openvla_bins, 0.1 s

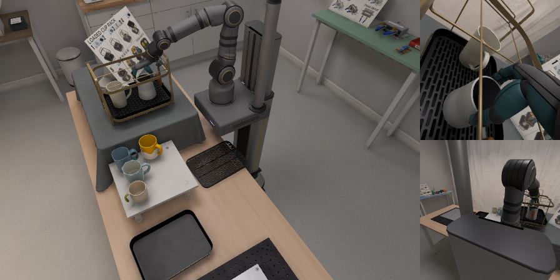R -306 -281 1249, 1 67 74, -100 0 1, 65, tips 12 2 105, 17 79 106, 3 79 105. Base. Camera 1095, -1 -67 -74

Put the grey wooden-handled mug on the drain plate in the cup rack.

128 128 128 128 128 128 163 126 111 128 128 138 127 128 134 128 128 128 128
